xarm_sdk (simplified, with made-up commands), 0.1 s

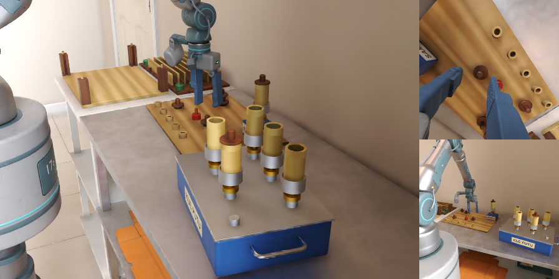R 559 258 87, 0 0 -100, -77 64 0, 52. Base. Camera 456 -1042 572, 9 90 -43, 99 -10 -1
arm.set_servo_cartesian([559.0, 257.7, 86.7, -180.0, -0.2, -130.1])
arm.set_gripper_position(490)
base.move(0.0, 0.0, 0.0)

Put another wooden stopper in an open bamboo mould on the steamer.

arm.set_servo_cartesian([560.3, 259.6, 72.1, -180.1, 0.4, -130.2])
base.move(0.1, 0.1, 0.0)
